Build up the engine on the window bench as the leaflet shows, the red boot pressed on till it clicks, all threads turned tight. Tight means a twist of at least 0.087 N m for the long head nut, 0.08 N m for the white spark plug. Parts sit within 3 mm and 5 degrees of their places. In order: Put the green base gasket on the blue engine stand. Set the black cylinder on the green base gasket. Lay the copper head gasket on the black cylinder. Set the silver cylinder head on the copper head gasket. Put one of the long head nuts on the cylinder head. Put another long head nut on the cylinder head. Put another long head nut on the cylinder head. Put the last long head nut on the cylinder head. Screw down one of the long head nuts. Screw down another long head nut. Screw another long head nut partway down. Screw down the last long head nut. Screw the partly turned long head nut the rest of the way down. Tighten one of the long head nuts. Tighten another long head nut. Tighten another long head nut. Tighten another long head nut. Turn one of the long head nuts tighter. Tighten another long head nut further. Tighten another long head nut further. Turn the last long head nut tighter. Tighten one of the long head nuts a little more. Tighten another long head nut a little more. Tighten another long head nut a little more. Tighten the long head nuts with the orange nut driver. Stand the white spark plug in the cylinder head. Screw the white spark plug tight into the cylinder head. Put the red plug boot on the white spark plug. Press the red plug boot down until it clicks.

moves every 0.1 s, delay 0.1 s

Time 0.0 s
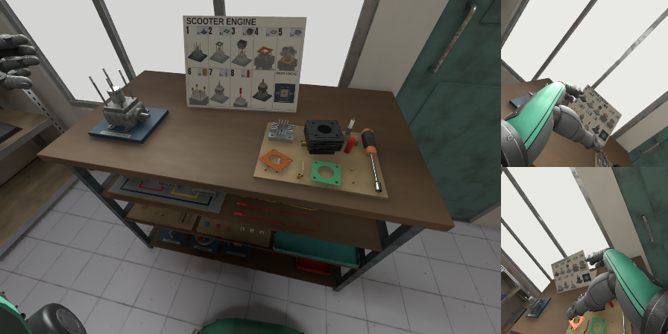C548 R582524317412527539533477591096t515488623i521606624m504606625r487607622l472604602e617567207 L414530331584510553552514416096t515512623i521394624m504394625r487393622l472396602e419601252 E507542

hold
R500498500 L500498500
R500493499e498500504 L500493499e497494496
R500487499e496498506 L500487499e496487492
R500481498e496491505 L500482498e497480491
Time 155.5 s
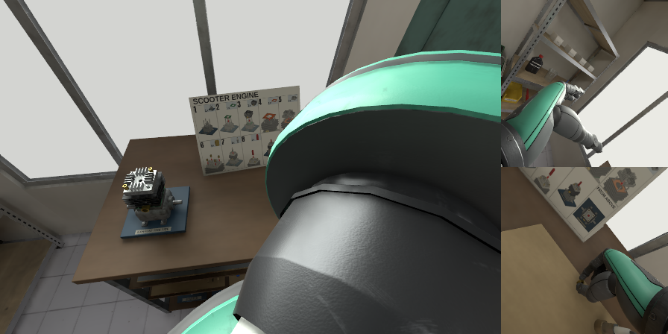C547 R574656385500600500449500586000t515535624i517555625m506543572r490540564l479539557e587578287 L361531212493510599599515505096t515512623i521394624m504394625r487393622l472396602e441598162 E446548

R500490500m500500497
R500487500m500500497r500500497
R499485500m500500497r500500497l500500498
R499485500
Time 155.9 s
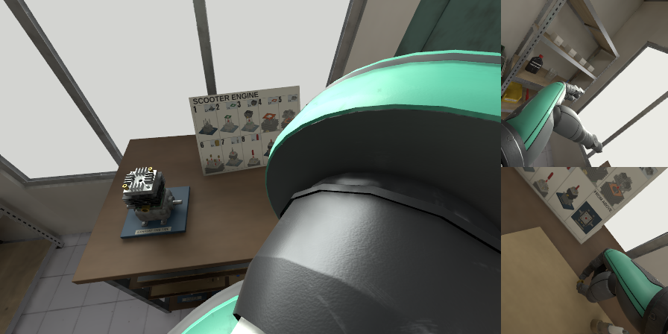C547 R574652385500600500449500586000t515536624i516556625m506543568r490540561l479540555e588577286 L361531212493510599599515505096t515512623i521394624m504394625r487393622l472396602e441598162 E446548

R500487499m500500497r500501497l500500498e501500495
R500492500
hold
Rm500501498r499501499l500501499
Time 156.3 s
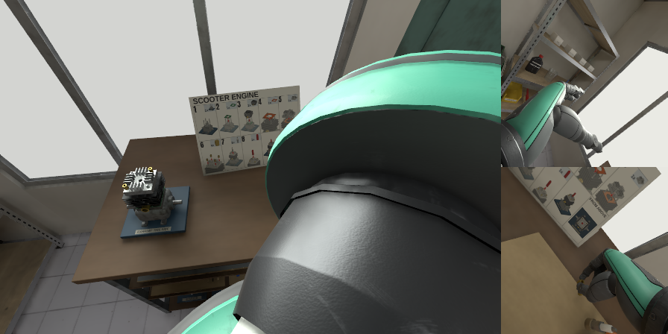C547 R574647385500600499450500586000t515536624i516556625m507544565r491541558l479540552e589576285 L361531212493510599599515505096t515512623i521394624m504394625r487393622l472396602e441598162 E446548

R500500500
R498499499501500500500
R491492497503500500500t502510497m500501499r500501499l500501499e496506490
R483483495505499500500e493510482
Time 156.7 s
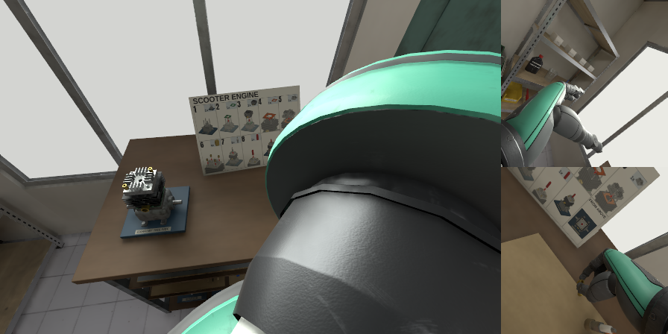C547 R573646384500600501449500586000t515536624i516556625m507545563r490542557l478541551e589576284 L361531212493510599599515505096t515512623i521394624m504394625r487393622l472396602e441598162 E446548

R474475493508498500500e493510477
R468469491510498499500e488514472
R463466490511498499500e486514472
R461464490512498500500
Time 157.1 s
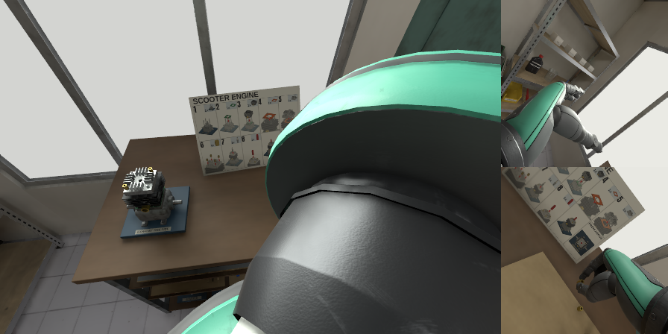C547 R561635382500599514447489584000t516536624i516556625m507545563r490542556l478542551e585581275 L361531212493510599599515505096t515512623i521394624m504394625r487393622l472396602e441598162 E446548

R461464490512498500500e495501478
R461465490512498500500e496500481
R459467489512497500500
R457470489512497500500
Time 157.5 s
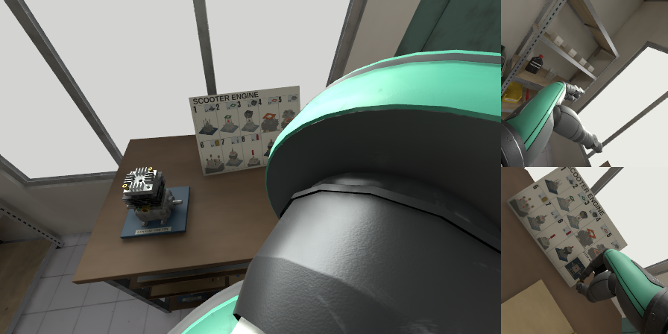C547 R544619378500595532445474579000t516536624i516556625m507545563r490542556l478542551e582583265 L361531212493510599599515505096t515512623i521394624m504394625r487393622l472396602e441598162 E446548

R454474489511498500500
R452478489510497501500
R451482490505496503500e485512500
R450487490500496505500e500504513
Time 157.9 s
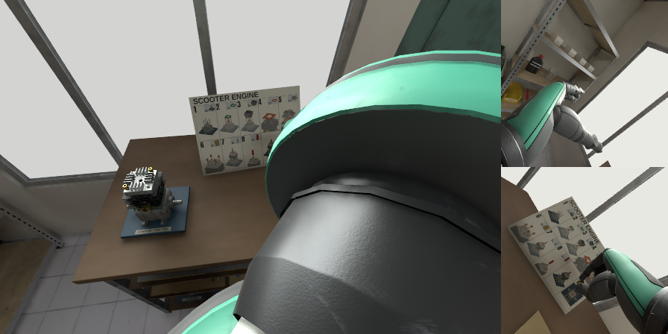C547 R524608374498589546442461572000t516536624i516556625m507545563r490542556l478542551e574589259 L361531212493510599599515505096t515512623i521394624m504394625r487393622l472396602e441598162 E446548

R449491491498495506500e509499522
R448496490498495506500e510499526
R447498490498495506500e505502528
R447500490498495506500e491511525
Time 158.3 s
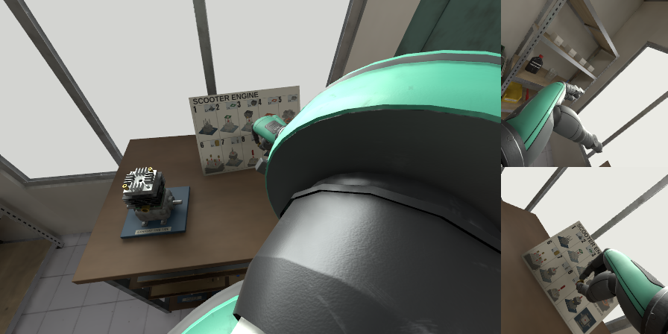C547 R501605369488589544441458569000t516536624i516556625m507545563r490542556l478542551e574590267 L361531212493510599599515505096t515512623i521394624m504394625r487393622l472396602e441598162 E446548

R448500490498496505500e478518519
R448500490498496505500
R448500490498496506500
R448500489498495506500
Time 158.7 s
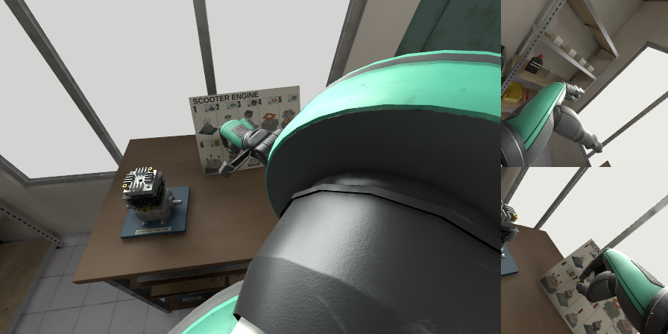C547 R478604365479589540440455566000t516536624i516556625m507545563r490542556l478542551e567597276 L361531212493510599599515505096t515512623i521394624m504394625r487393622l472396602e441598162 E446548

R447500489497495505500e475511523
R447499490497496504500e474509527
R447500491494497499500e460511528
R446500491490497494500e446510530
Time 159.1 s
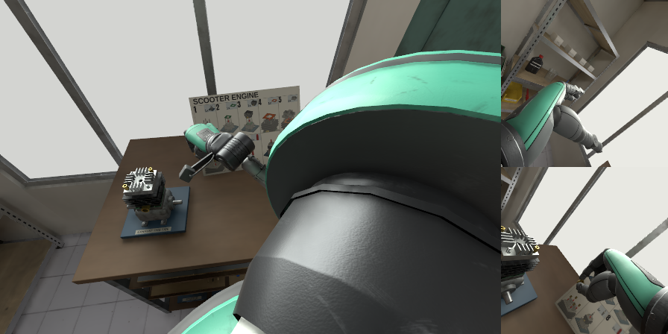C547 R455605360472589535439455565000t516536624i516556625m507545563r490542556l478542551e554603285 L361531212493510599599515505096t515512623i521394624m504394625r487393622l472396602e441598162 E446548

R445499491489497491500e439505531
R444498490489496490500e442496536
R444498490489496490500e445489538
R446497491489497491500e447483536
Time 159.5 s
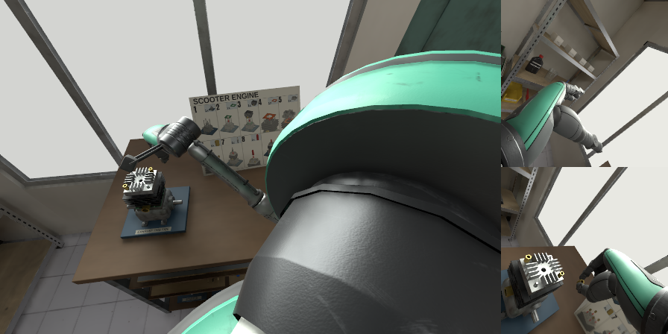C547 R432605355484597519430475567000t516536624i516556625m507545563r490542556l478542551e529605298 L361531212493510599599514505096t515512623i521394624m504394625r487393622l472396602e442598162 E446548

R450498491490497492500e451480530
R457500492492497493500e459479524
R472506495495498495500e478484517
R488511498e495493508
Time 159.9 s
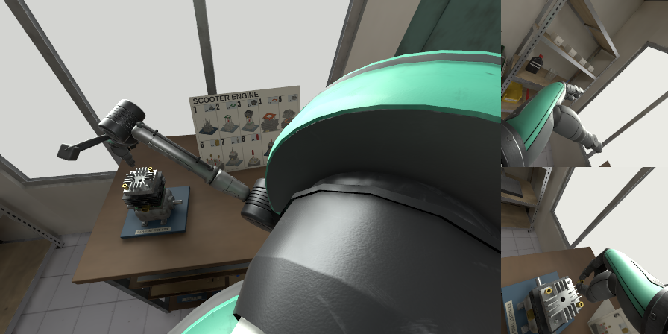C547 R413605351497600507426493567000t516536624i516556625m507545563r490542556l478542551e508596312 L361531212493510599599514505096t515512623i521394624m504394625r487393622l472396602e441598162 E446548

R498508500499500501500
R501503500499500501500
hold
R500500500
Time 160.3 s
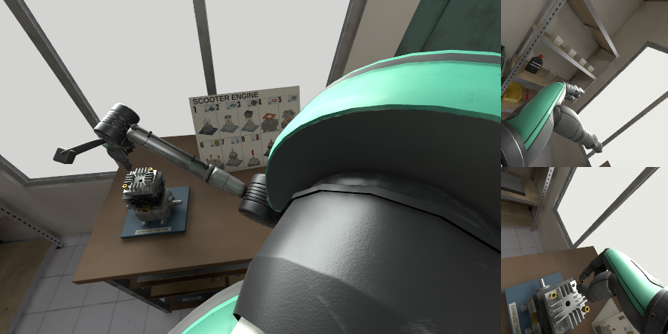C547 R411608350497600505426495567000t516536624i516556625m507545563r490542556l478542551e507595314 L361531212493510599599515505096t515512623i521394624m504394625r487393622l472396602e441598162 E446548

hold
hold
R500502500
R500505501
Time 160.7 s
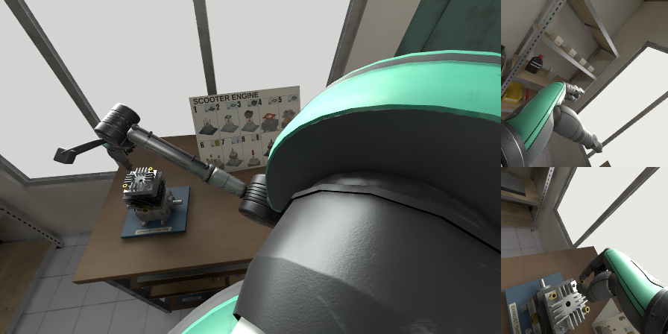C547 R411608350497600505426494567000t516536624i516556625m507545563r490542556l478542551e507595314 L361531212493510599599514505096t515512623i521394624m504394625r487393622l472396602e442598162 E446548

R500506501
R500505500
R500504500
R500504500
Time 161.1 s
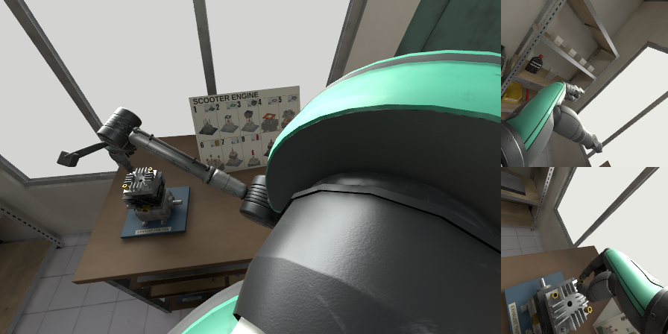C547 R411611351497600505426494567000t516536624i516556625m507545563r490542556l478542551e507595313 L361531212493510599599515505096t515512623i521394624m504394625r487393622l472396602e441598162 E446548

R500504500
R500504500
R500505499
R500505499
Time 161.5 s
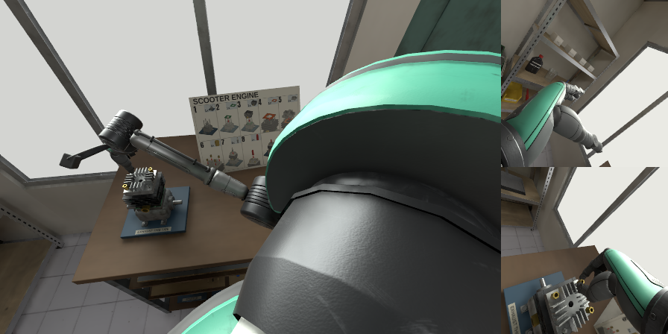C547 R411612351497600505426494567000t515536624i516556626m507545563r490542556l478542551e508596313 L361531212493510599599515505096t515512623i521394624m504394625r487393622l472396602e441598162 E446548

hold
hold
R500500500
hold
